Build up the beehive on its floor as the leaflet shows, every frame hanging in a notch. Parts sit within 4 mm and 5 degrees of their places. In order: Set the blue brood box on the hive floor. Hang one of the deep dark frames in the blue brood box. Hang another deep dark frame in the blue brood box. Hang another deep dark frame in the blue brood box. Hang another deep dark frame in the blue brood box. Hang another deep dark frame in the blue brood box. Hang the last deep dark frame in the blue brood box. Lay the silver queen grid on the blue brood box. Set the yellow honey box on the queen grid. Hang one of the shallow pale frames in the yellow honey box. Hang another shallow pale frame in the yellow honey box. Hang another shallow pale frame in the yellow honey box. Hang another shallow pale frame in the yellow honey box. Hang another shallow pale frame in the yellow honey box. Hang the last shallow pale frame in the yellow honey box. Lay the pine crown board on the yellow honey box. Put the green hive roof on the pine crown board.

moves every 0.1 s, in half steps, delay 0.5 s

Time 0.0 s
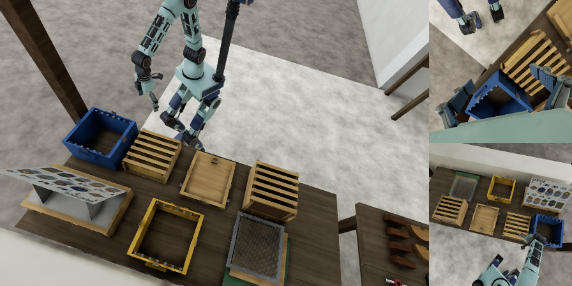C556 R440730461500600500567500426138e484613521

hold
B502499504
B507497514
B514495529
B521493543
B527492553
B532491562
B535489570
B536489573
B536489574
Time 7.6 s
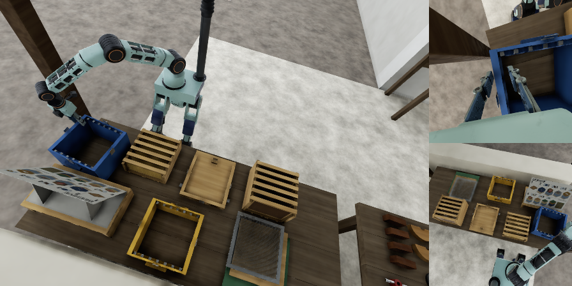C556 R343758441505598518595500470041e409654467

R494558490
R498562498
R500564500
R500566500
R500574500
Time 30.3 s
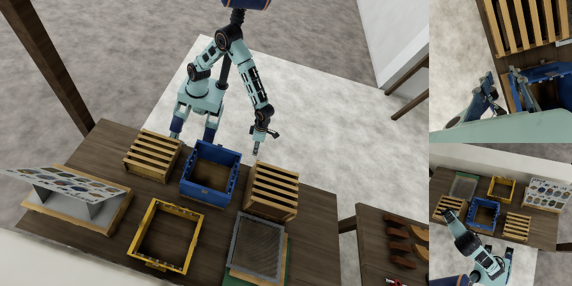C556 R597740404517598492471497404046e536622463

B494539499
B494537499
B494536500
B494535500
B495533499
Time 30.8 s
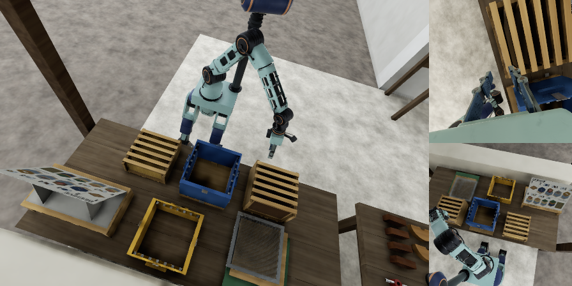C556 R619740401517598492470497405046e558622460

B495532499
B495530499
B495529500
B496527500
B496525499
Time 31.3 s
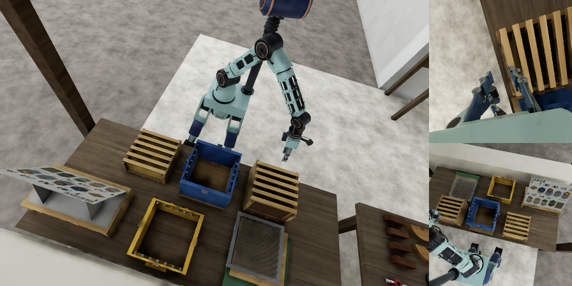C556 R639740398517598492470497405046e578622458

B497522499
B497520500
B497517500
B497515500
B498512500
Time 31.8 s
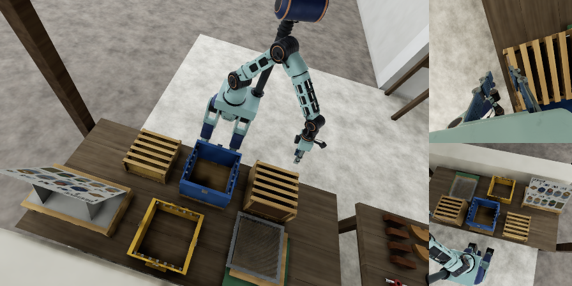C556 R655740396517598491470497405046e594622455

B499509500
B499507499
hold
hold
hold
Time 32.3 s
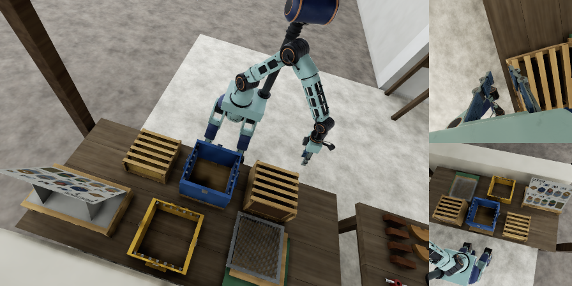C556 R665740394517598491470497405046e605622454

hold
hold
R486504499500500502487
R470510495502500504500
R450516490504498508500
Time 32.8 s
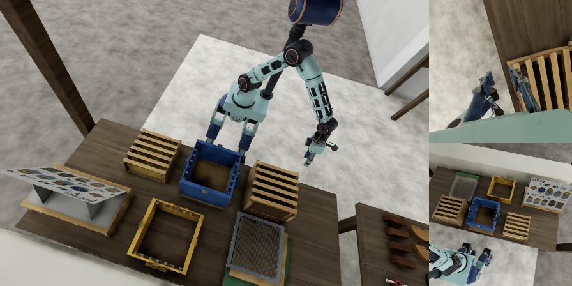C556 R668740394517598491470497405046e608622453

R431522487506498510500
R419526485507500512500
R413526484507500512500
R417526486507498512500
R423524487505498512500
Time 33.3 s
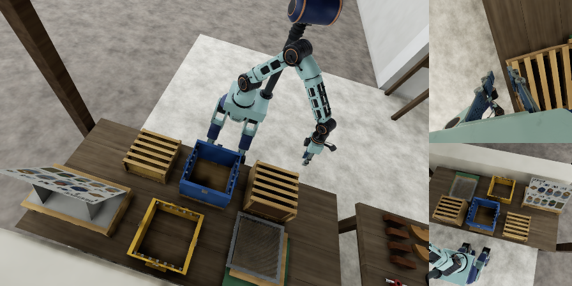C556 R665741393515599492470497405033e607622453

R442518490502498510500
R464512494502500506500
R482506497
hold
hold
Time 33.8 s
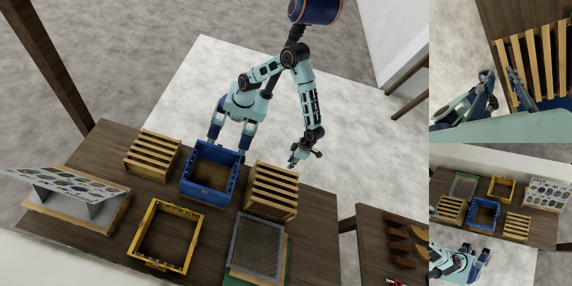C556 R644748389505600498471500404033e604623449

hold
R500512500
R500528502
R500538504
R500540504
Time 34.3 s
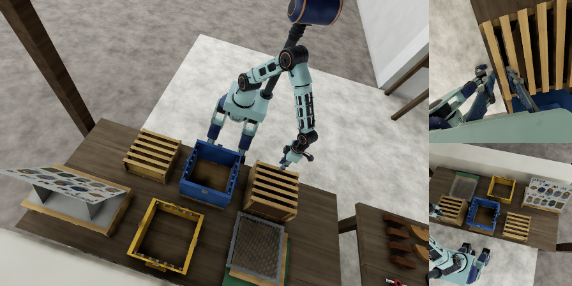C556 R635751388501600500472500404033e602624447

R500536502
R500528500
R500516500
hold
hold
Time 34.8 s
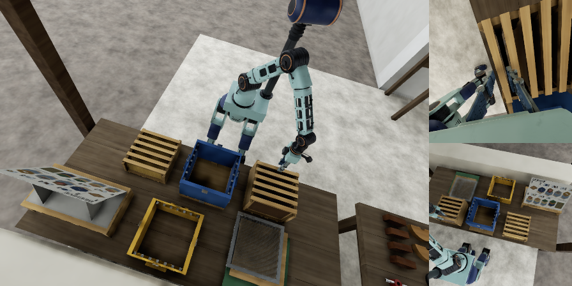C556 R635756388501600500472500404033e604626444

hold
R500500500500500502467
hold
hold
hold
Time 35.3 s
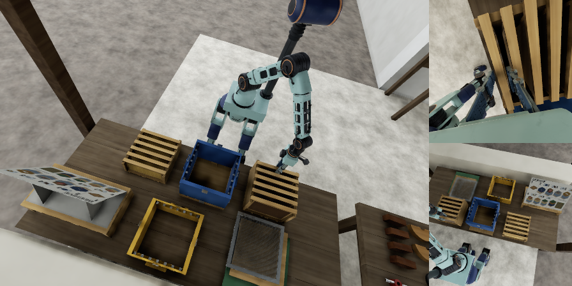C556 R635762388501600500472500404033e605628442

hold
hold
R500490500
R500474500
R500448500
R500420500
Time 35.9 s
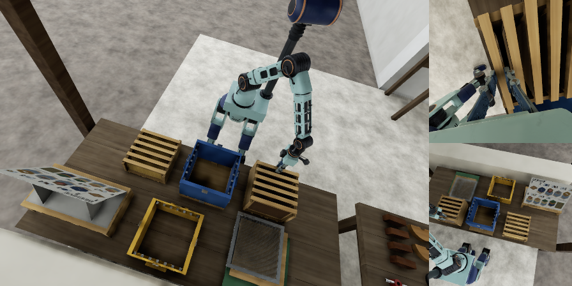C556 R635762388500600500472500404021e606629442

R500400500
R500392500
R500390500
R496392500
R482398503
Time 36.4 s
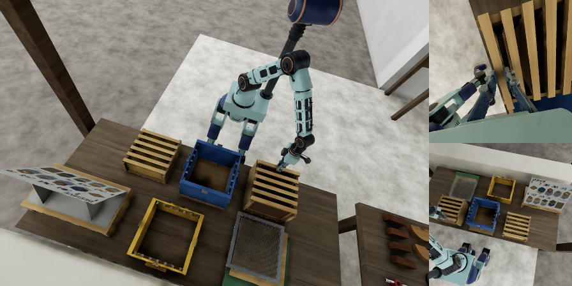C556 R635757388500600500472500404021e604626445

R458408506
R432422511
R412440512
R403460514
R399476516
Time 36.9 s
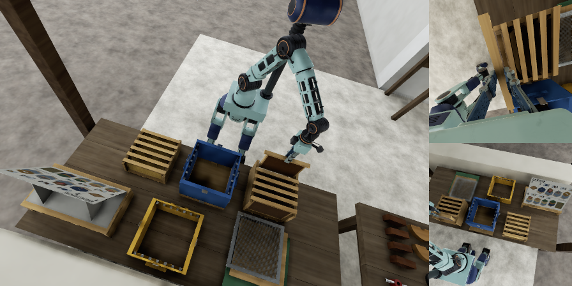C556 R634728389500600500472500404021e598617458

R393486517
R393494517
R393500517
R393500517
R393500517
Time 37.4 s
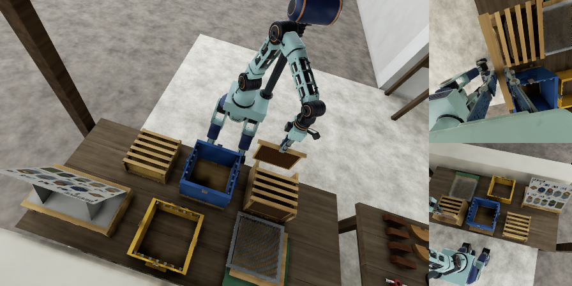C556 R616709391500600499472499404021e589612471

R393500517
R393500517
R391498517
R395498517
R401500516
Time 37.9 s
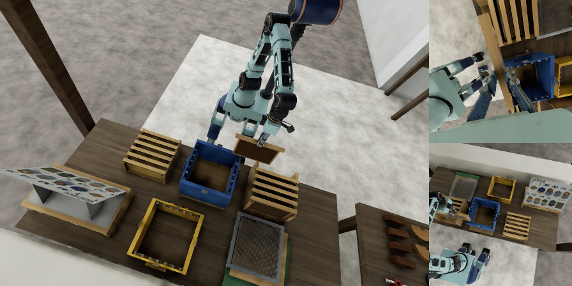C556 R586707396500600500472500404021e583610480

R417500514
R438498509
R466498503
R486500503
R498500500
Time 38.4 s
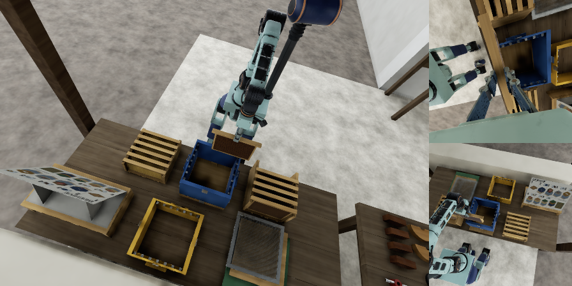C556 R557707400500600500472500404021e580610481

hold
hold
R502516500
R502538500
R500568502
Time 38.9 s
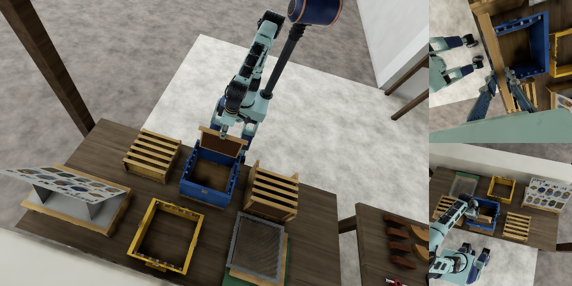C556 R542707403500600500472500404021e578610478

R500588502
R500600502
R500604500
R500602500
R500594500
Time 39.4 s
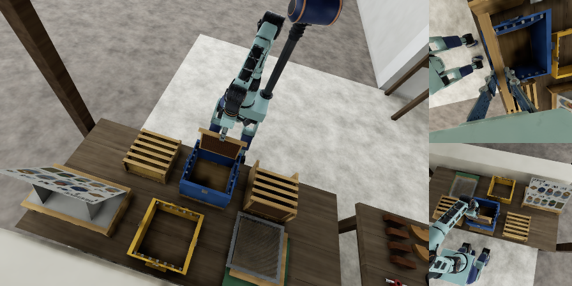C556 R543713402499600500472500404021e578610477

R500572500498500500500
R500548502
R500524502
hold
hold
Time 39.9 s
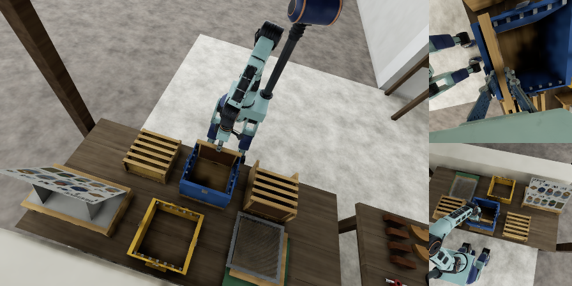C556 R543741403499600500472500404021e575614464

hold
hold
R500506500
R500512500
R500516500
R500516500
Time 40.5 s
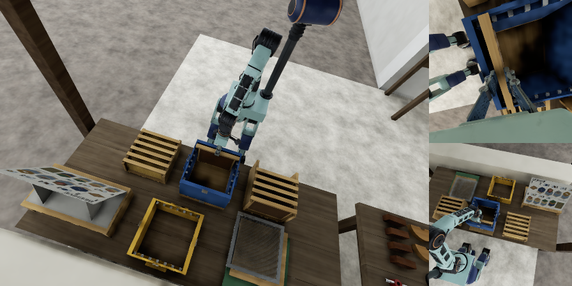C556 R542750403499600499472499404021e573617456

R500516500
R500514500
hold
hold
R500502500500500498510
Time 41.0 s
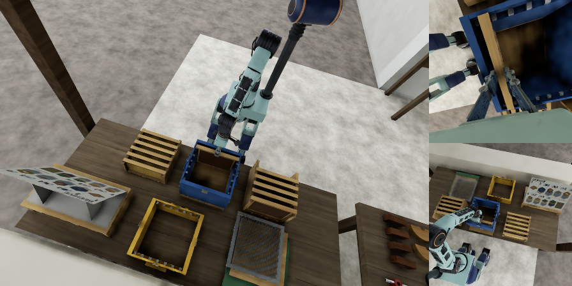C556 R542753403499600499472499404021e573618455

R500502500500500498504
hold
hold
hold
hold
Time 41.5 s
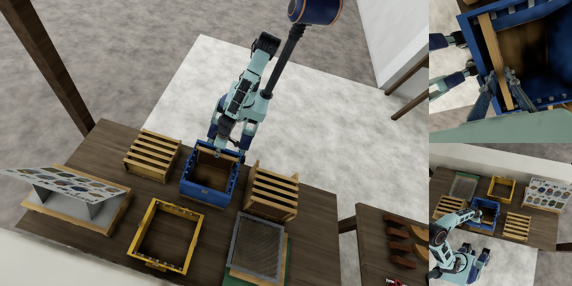C556 R542755403500600499472499404021e572619453

R500498500
R500482500
R502462500
R516438495500500502500
R536428490
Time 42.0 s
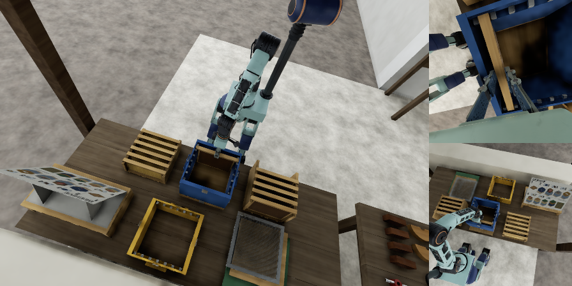C556 R543755403500600499472499404025e572619452

R569448481
R595480474
R607502469
R607506469
R609508469
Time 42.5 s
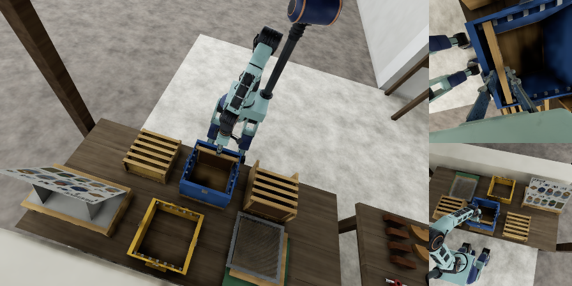C556 R545745402499600499472499404025e574616458

R609510469
R607512469
R605512469
R607516469
R607518469
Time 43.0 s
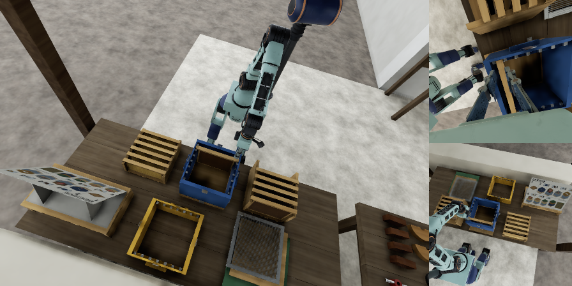C556 R571741395499600499472499404025e582614462

R607518469
R605518471
R601518472
R595518474500498498500
R573514479
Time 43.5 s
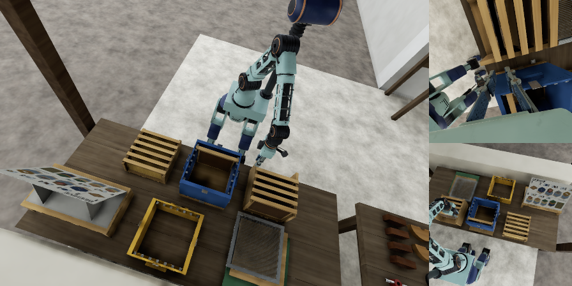C556 R600745387499600500472499404025e592618454

R547510486
R522504493
hold
hold
hold
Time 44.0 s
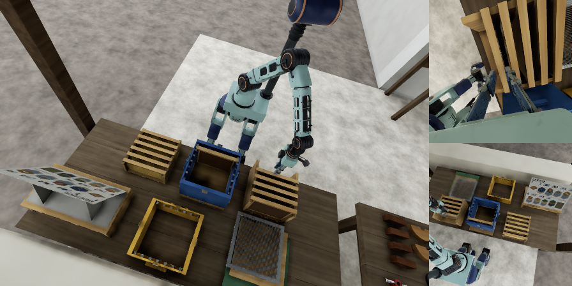C556 R628750379499600500472500404025e604625446

hold
R500514500500502500508
R500528500
R500538500
R498538500
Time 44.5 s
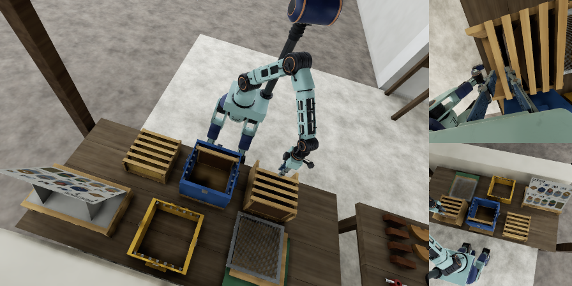C556 R632751378500600500472500404025e608628444

R498536500
R500528500
R500516500
hold
hold
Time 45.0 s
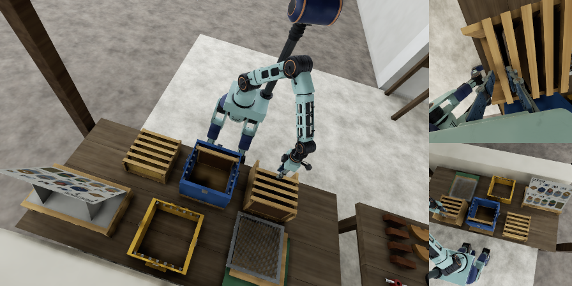C556 R632757378500600500472500404033e609630441

hold
R500500500500500500467
hold
hold
hold
hold
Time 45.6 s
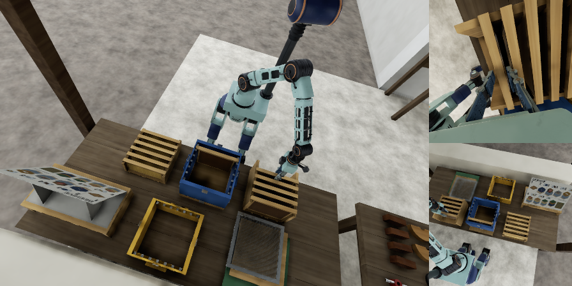C556 R632762378500600500472500404033e610632439

hold
R502490500
R502474500
R500446500e483476523
R498420500
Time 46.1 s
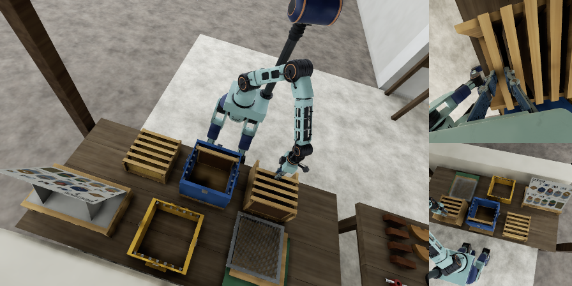C556 R632762378500600500472500404021e610632439

R498402500
R502392500
R500390500
R496392500
R480396503
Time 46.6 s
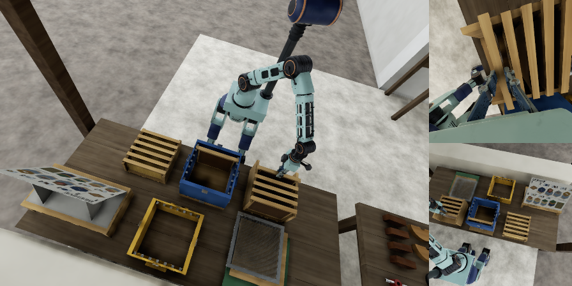C556 R632754378500600500472500404021e608630441

R458406508
R434422511
R415440514
R403460518500500500500
R397476518
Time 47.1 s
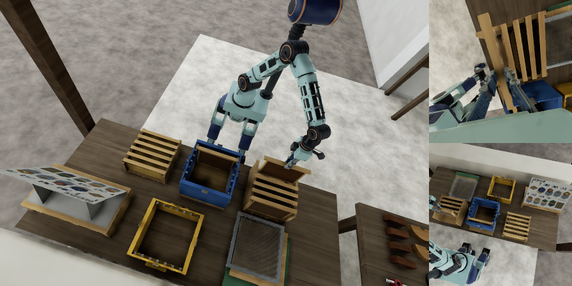C556 R631725378500600500472500404021e603621452

R393486519
R393494519
R393498519
R393500521
R391500521
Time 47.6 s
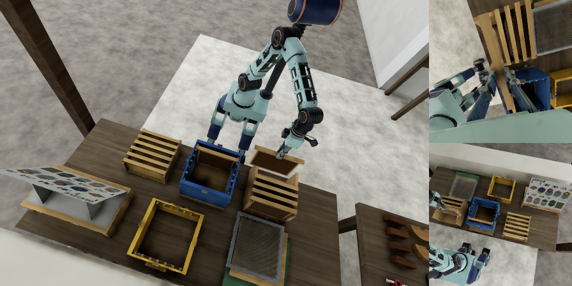C556 R610708382501600499472499404021e593614464

R393498519
R395498519
R393500519
R395500519
R401500518
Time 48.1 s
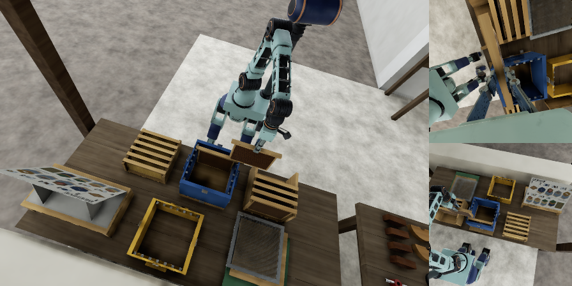C556 R580707387501600499472500404021e585612471

R417500516
R438498511
R466498505
hold
R498500500
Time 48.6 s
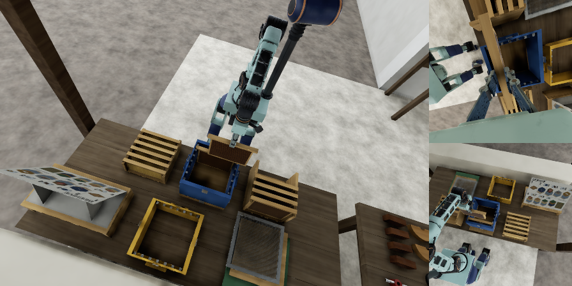C556 R551707392500600499472500404021e580611472

hold
hold
R500516500
R500538500
R500568500
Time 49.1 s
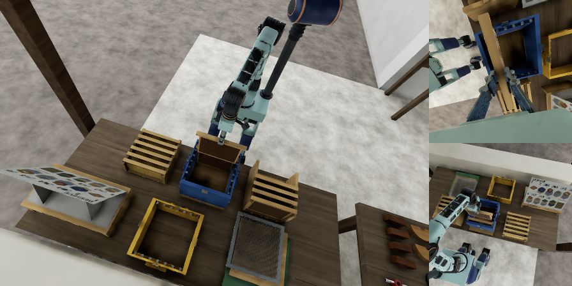C556 R540707394500600500472500404021e577612470

R500588500
R500602500
R500602500
R502602500
R502594500
R500574500
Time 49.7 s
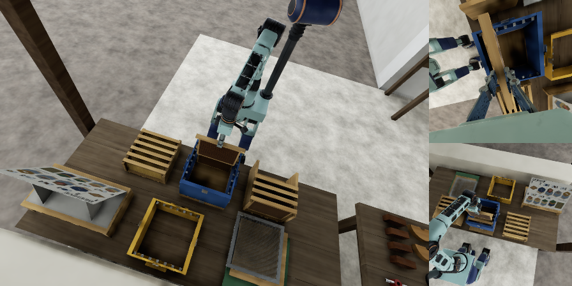C556 R540715394500600500472500404021e577613467

R498546500
R500522500
hold
hold
hold
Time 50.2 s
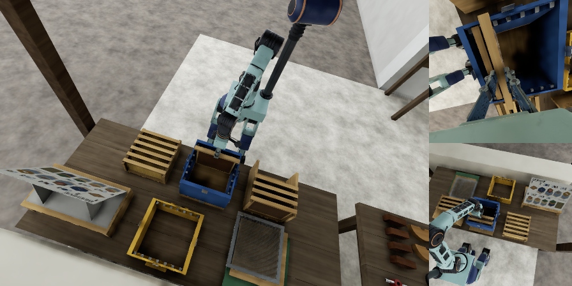C556 R540744394500600500472500404021e575618453

hold
R500506500
R500512500498502500500
R500516502
R500516502
R500514500
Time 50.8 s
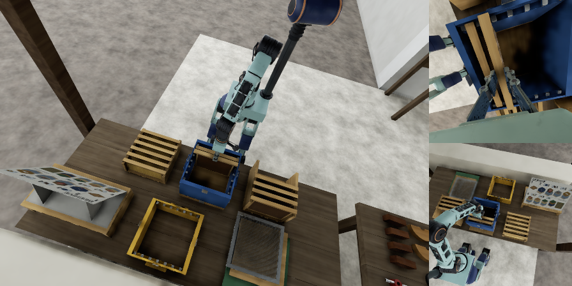C556 R540750394500600500472499404021e574621449

R500512500
R500506500
R500502500
hold
hold
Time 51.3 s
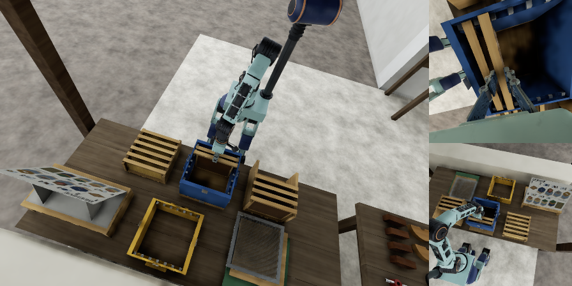C556 R540754394500600499471499404021e573621447

R500500500500500498510
R500500500500500498504
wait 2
R500490500
R500474500
R510450498
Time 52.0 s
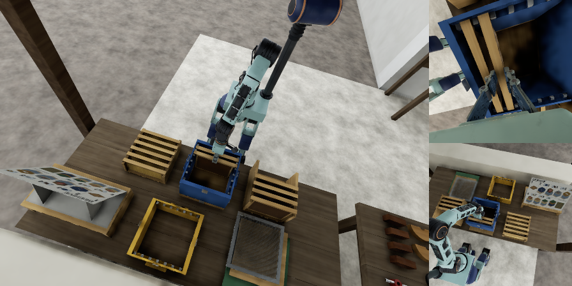C556 R540755394500600499471499404021e573622446

R524430493500500502500
R551436484
R583466474
R603492468
R607504467
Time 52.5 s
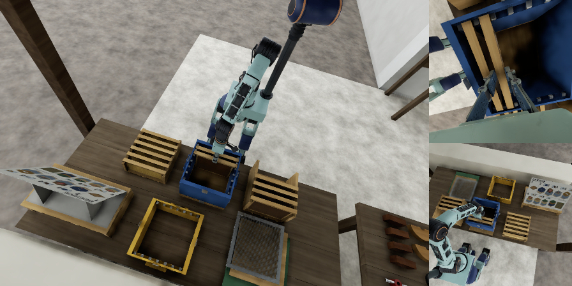C556 R540753394500600499471499404025e573621448

R609508467
R607510467
R607512467500498498500
R607512467
R605514467
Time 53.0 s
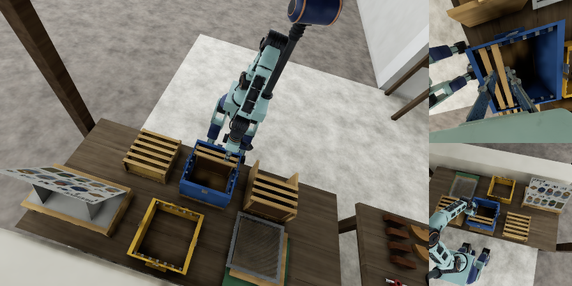C556 R556741389499600499471498404025e581617455

R607516467
R605518467
R603518468
R603520470
R599518470
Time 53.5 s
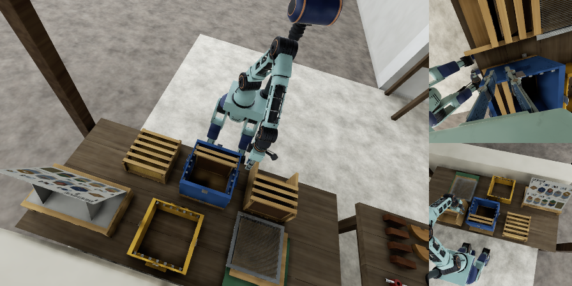C556 R586743380500600499471499404025e591620450

R583516474
R561512481
R536506490500498498500
R514502495
R502500498
